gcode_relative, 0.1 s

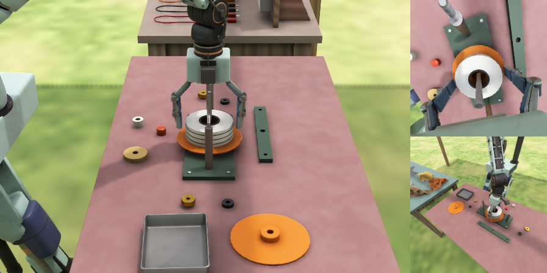R 467 253 62, 1 0 -100, 100 6 1, 127. Base. Camera 570 -1074 805, -7 86 -50, 100 8 -1

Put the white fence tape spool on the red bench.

G91 G1 X0.0 Y0.0 Z0.0 A0.0 B0.0 C0.0 S87.1
